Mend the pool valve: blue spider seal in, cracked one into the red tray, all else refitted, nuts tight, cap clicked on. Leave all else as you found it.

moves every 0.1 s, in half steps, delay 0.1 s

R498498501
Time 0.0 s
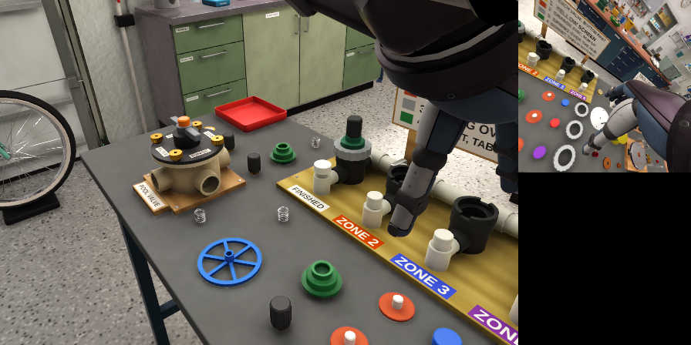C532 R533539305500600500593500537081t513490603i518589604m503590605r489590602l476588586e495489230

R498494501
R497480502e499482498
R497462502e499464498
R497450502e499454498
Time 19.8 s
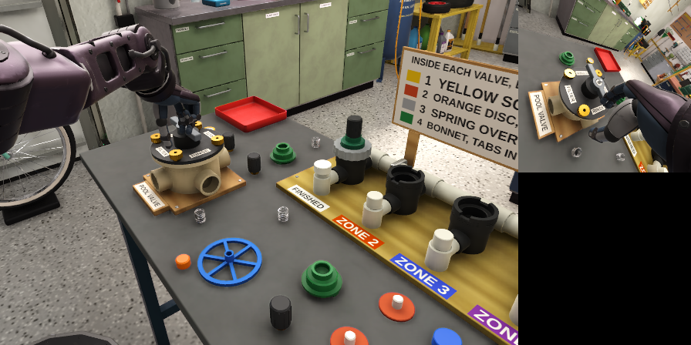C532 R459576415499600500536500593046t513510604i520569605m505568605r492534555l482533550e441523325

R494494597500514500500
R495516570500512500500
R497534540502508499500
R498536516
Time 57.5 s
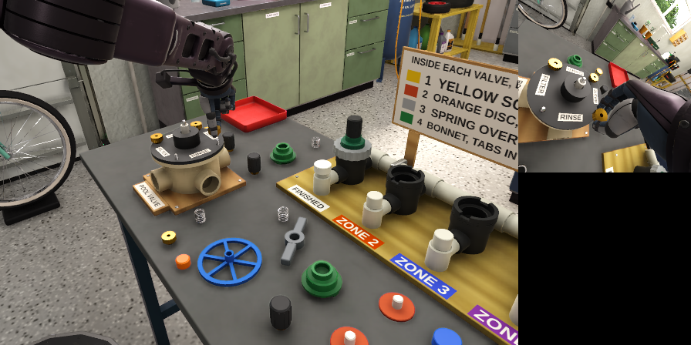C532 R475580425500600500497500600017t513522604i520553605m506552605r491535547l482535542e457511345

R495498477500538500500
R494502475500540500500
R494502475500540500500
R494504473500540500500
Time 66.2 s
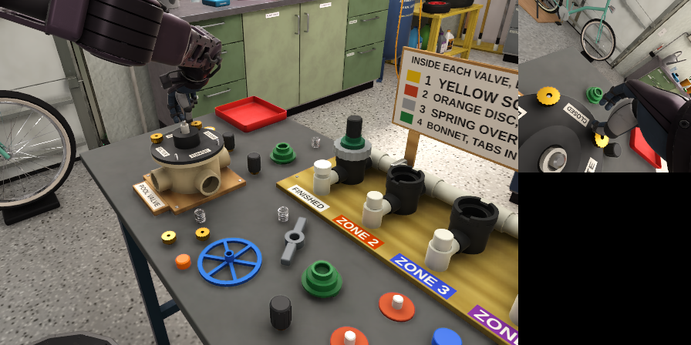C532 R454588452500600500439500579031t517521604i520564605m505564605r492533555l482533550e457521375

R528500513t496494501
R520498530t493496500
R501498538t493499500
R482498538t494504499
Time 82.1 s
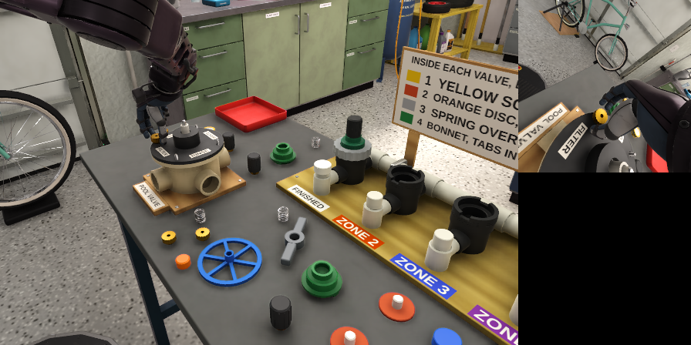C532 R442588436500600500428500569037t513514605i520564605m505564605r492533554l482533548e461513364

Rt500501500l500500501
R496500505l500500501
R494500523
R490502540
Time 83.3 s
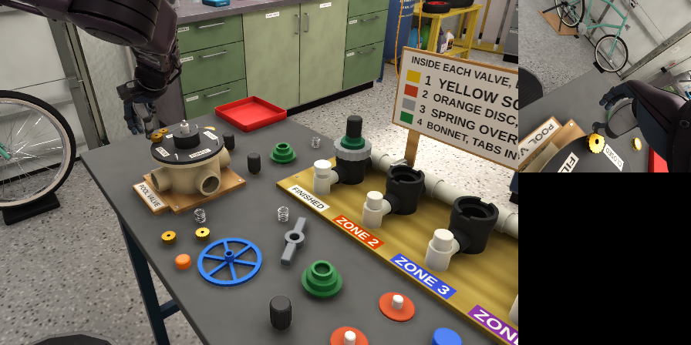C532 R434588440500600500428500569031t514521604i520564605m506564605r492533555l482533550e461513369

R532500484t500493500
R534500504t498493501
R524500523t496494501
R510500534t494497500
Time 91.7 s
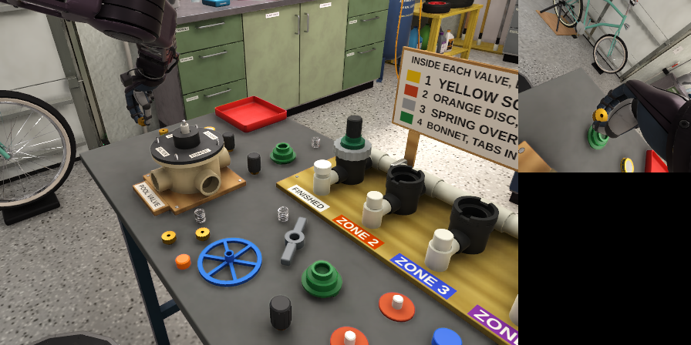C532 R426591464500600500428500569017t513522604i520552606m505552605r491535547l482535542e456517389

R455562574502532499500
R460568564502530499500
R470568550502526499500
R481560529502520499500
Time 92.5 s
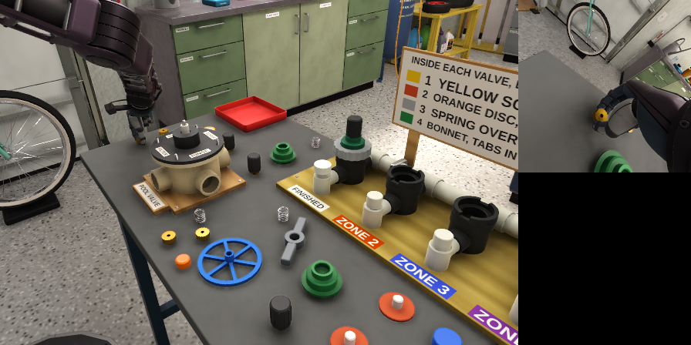C532 R417612481500600500451500587017t513522604i520552606m505552605r492536547l482535542e440531408

hold
R499500498502500499500
hold
R497500499
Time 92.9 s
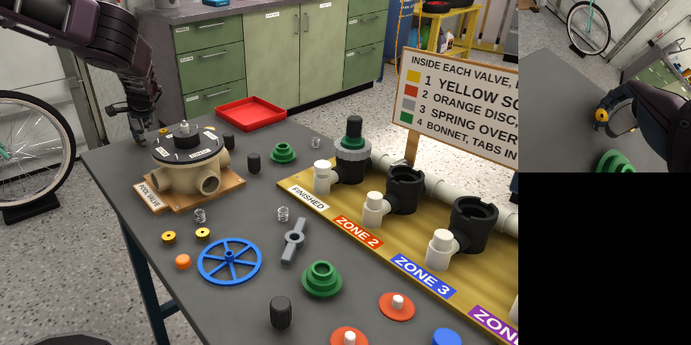C532 R417613481500600500451500587017t513522604i520552606m505552605r492536547l482535542e439532408

hold
Rm500496498
Rt500504499i500498499m500498499
Rt500499500i500501500m500501500
Rt500497500i500503500m500502500
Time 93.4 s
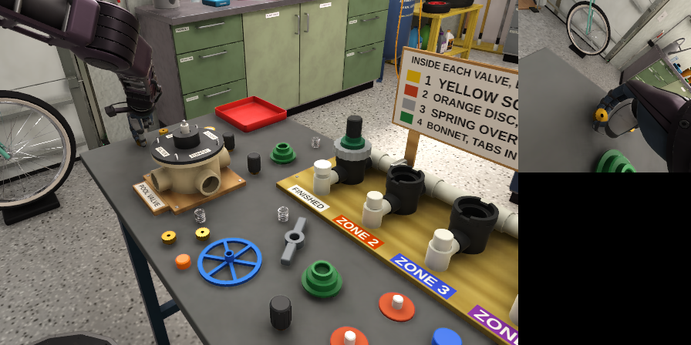C532 R417613481500600500451500587018t513522604i520553605m505552605r492536547l482535542e439532408

Rt500499500i500501500m500501500
R498490501t500498500i500502500m500502500
R498476501t500494500i500508500m500508500r500500501l500500501
R506456491500504500500t500483500i500519500m500520500r500500503l500499503e533458495
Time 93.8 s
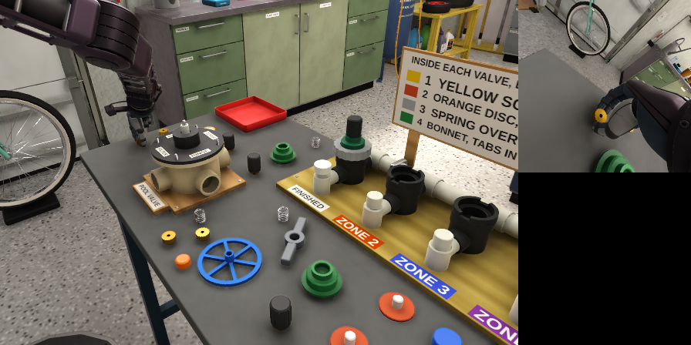C532 R417612481500600500451500587022t513520604i520555606m505555605r492536547l482535542e440531408

R516436477500512500500t500481500i500522500m500523500r500499503l501497503e551442479
R532426461500518500500r500498505l500499503
R542428444498522501500t500493500r500499504
R553432435498522501500r500499504l500500502
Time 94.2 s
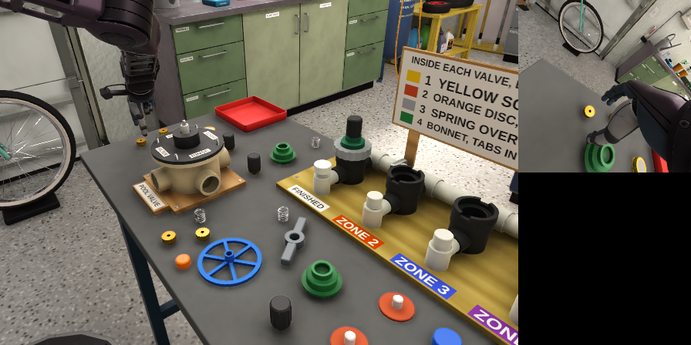C532 R422600476501600500459500591063t512501604i520577606m505577606r492534552l482533546e449522403

R557438430500522500500r500500502
R559446429500522500500r500500502
R560450428500524500500l500500501
R561456425498522501500l500500501
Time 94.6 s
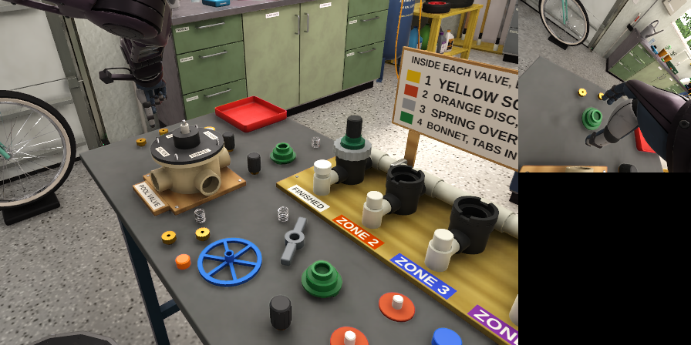C532 R434587461501600500475500597066t512500604i520578606m505579605r492534555l482533548e459515384

R563460424498522501500l500500501
R564464423500522500500l500500501
R566470422500522500500l501500501
R562486427500520500500e498468423
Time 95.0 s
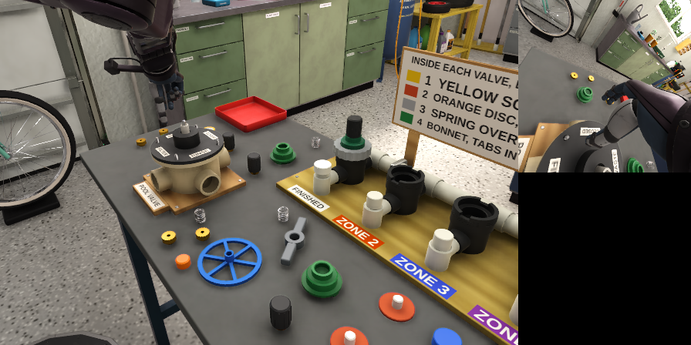C532 R448579445500600500491500600066t512500604i520578606m505579605r492534555l482533549e462508365

R555504434500518500500l501500501e495474441
R539522453498514501500l500500501e493496464
R518536476498510501500e495512489
R505540492
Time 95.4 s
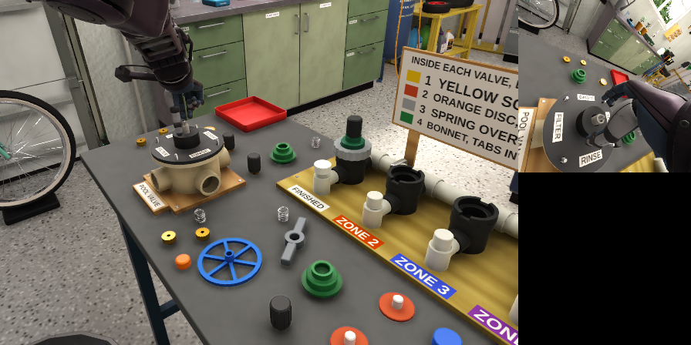C532 R458581433499600500502500600066t512500604i520578606m505579605r492534555l482533550e461504352

R500532500499502498500t500502500i500499500m500498500
R498518501t500505500i500496500m500495500
R498506501
Rt500505500i500496500m500495500
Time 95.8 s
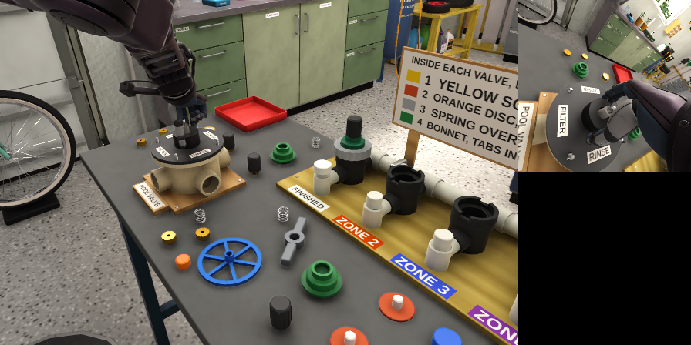C532 R459587433500600500504500600060t512503604i520576606m505576605r492534555l482533550e461507353

Rt500505500i500496500m500495500
Rt500505500i500496500m500495500
Rt500504500i500496500m500495500
Rt500504500i500496500m500495500
Rt500502500i500499500m500499500
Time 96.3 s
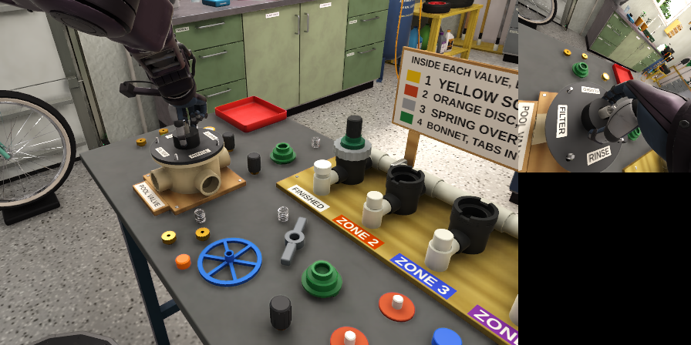C532 R459587433500600500504500600049t513508604i520571606m505569606r492534555l482533550e461507354

Rt501509500i500497500m500496499r500500499l500500499
R496498500t501517498i499494499m500493498r500500497l500500498
Rt501519497i499492499m500491498l501500498
Rt501519497i499490499m500490498l501500498
Rm500489498r500500498l501501498
Rr500500498
Rr500500498l500500498
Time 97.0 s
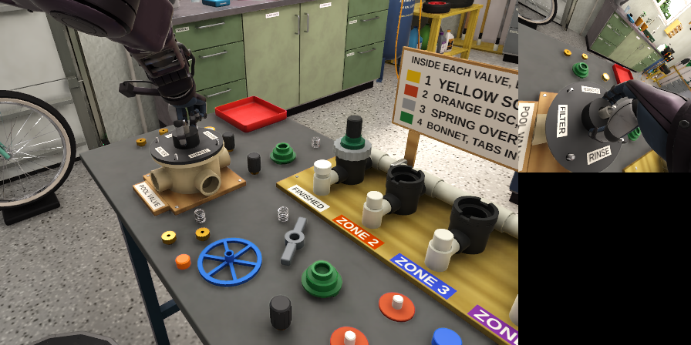C532 R459587433500600500504500600047t513510604i520570605m505569605r492534552l483534547e461507354

R497496499
R497482499r500500498l500500498
R498466501
R498448501
R496436500r500501498l500501498
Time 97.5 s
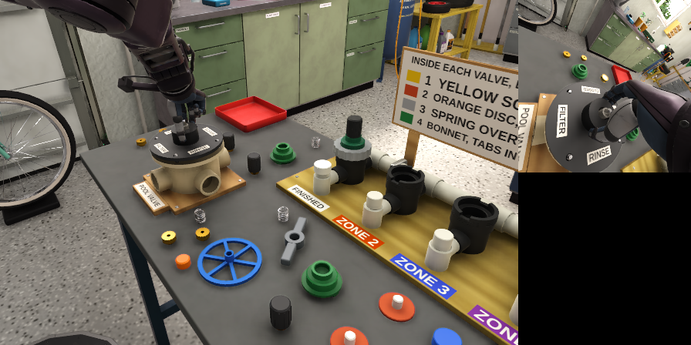C532 R459584433500600500504500600047t513510604i520570605m505569605r492534550l482534545e461505352

R496432500
R489438502
R470448512
R446464523r500501499
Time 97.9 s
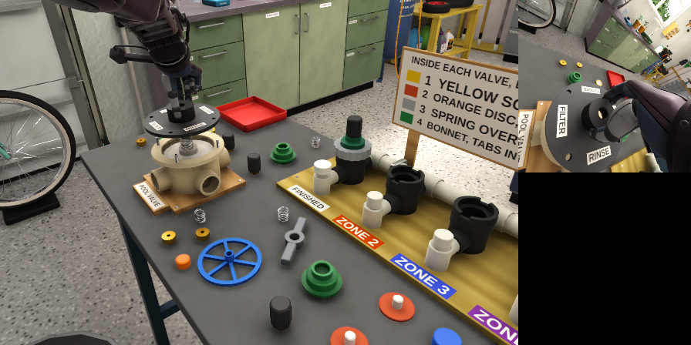C532 R458571433500600500504500600047t513510604i520570605m505569605r492535548l482535543e461500349

R419486533
R403506539
R397520543e505538563
R398530542e501544571
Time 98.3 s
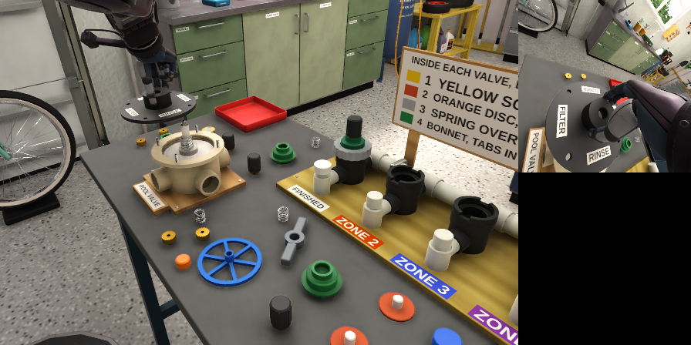C532 R444567438500600499504501600047t513510604i520570605m505569605r492535547l482535543e462503354

R403542539e493554574
R407552536e485564572
R413560535e477570567
R422570531e469570558
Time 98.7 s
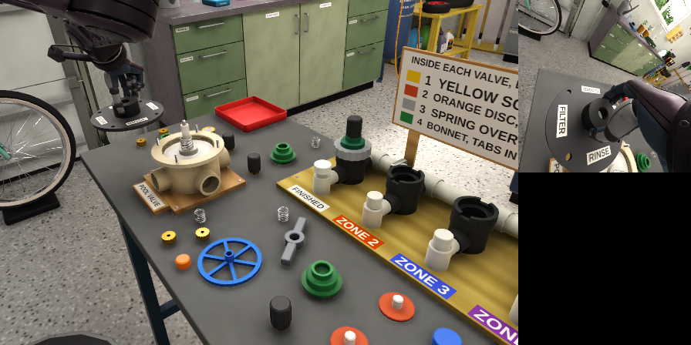C532 R424575447500600499504501600047t513510604i520570605m505569605r492535547l482535543e460514370

R439584523e463570543
R456594517e462566527
R477598508e465558513
R491590501e471546502
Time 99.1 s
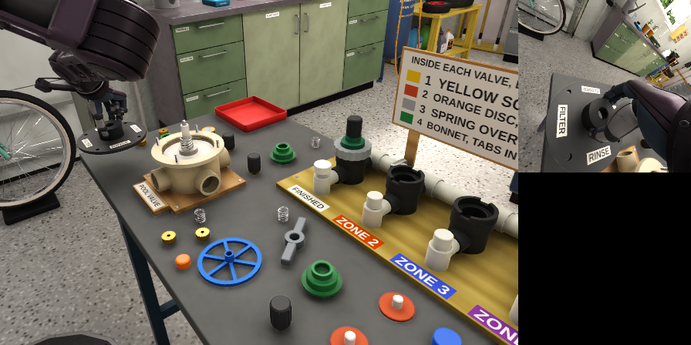C532 R411592452500600499504501600047t513510604i520570605m505569605r492535547l482535543e453528380

R499568498e477532498
R497548499e483522499
R497530499e490514499
R497518499e494508499
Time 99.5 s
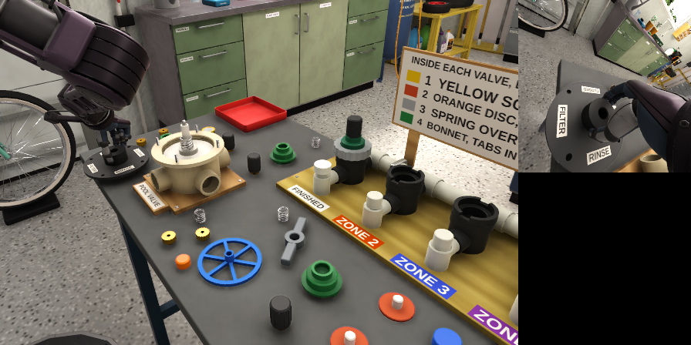C532 R410607452500600499504501600047t513510604i520570605m505569605r492535547l482535543e448536380

Re497504499
Rt500519497m500490498r499501500
hold
hold
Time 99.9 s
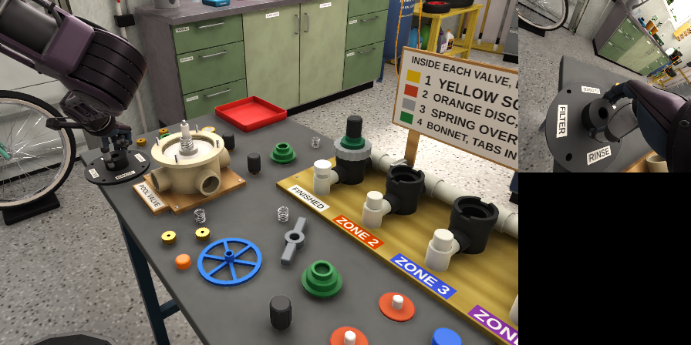C532 R410610452500600500504501600047t513510604i520570605m505569605r492536547l482535543e447537380

hold
hold
R498500501e492512488
Re480528470
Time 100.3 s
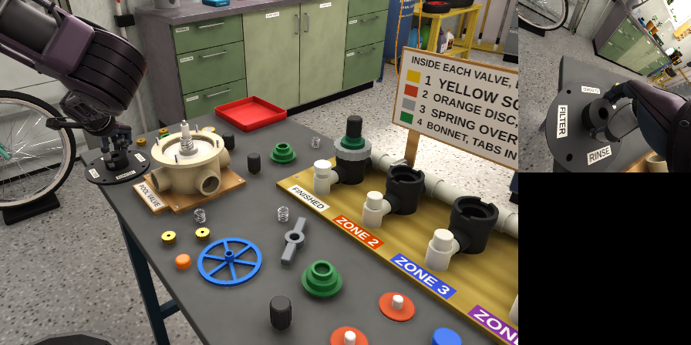C532 R410610452500600500504500600047t512510604i520570605m505569605r491536547l482535543e447537380

Re470540460
R500498500502500499500e464542459
Re461544461
R498500501e456544464
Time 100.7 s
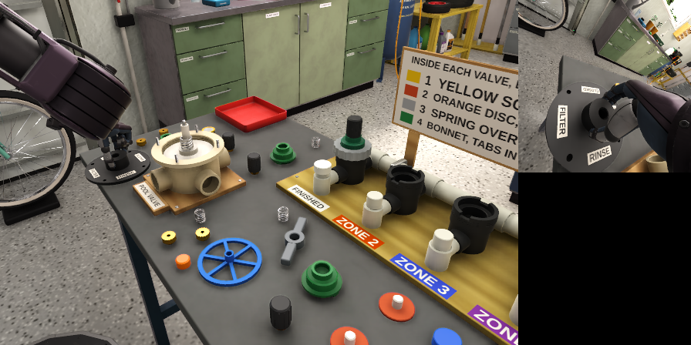C532 R410610452500600500504500600047t512510604i520570605m505569605r491536547l482535543e442544374

Re451542468
Re444540469
Re441540471
Re437540476
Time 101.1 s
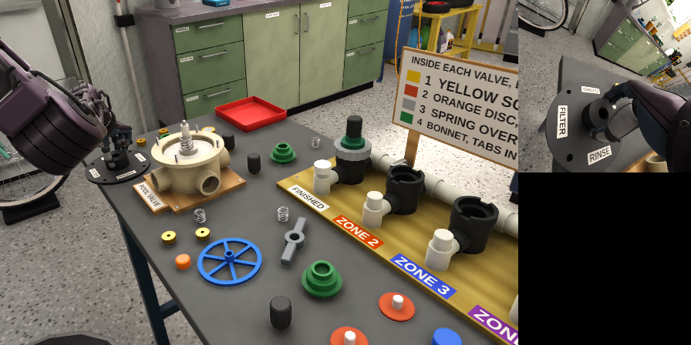C532 R410610452500600500504500600047t512510604i520570605m505569605r491536547l482535543e432553367

Re450528485
hold
hold
hold
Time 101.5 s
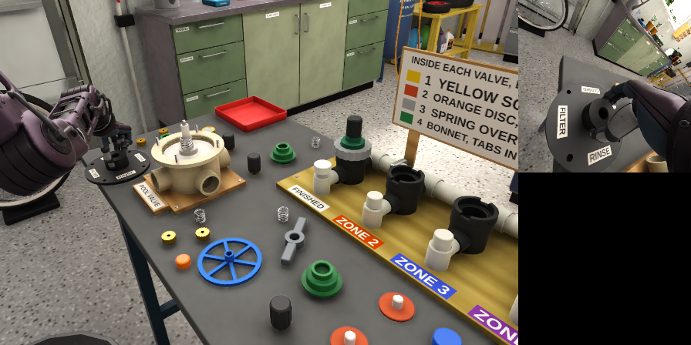C532 R410610452500600500504500600047t512510604i520570605m505569605r491536547l482535543e423558364

Rt501511499i500495500m500494499
Rt500501500i500499500m500499500
Rt500498500i500502500m500502500
R498498501t500496500i500504500m500504500
R500488500t500491500i500509500m500509500r500500501l500500501
R502472499t501500500i500494500m500494500r500498509l501498507
R515454493t501500500i500488500m500488500
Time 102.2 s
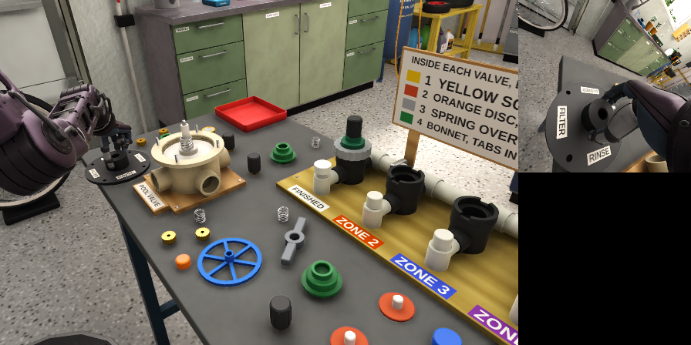C532 R410609452500600500504500600056t512505605i520575605m505573605r491536547l482535543e423558364

R533440486500498500500t501500500i500489500m500488500
R554434477t500498500i500495500l500500502
R568432473500498500500t500501500i500497500
R576438470498498501500t500507500i499497499m500498499r500500499
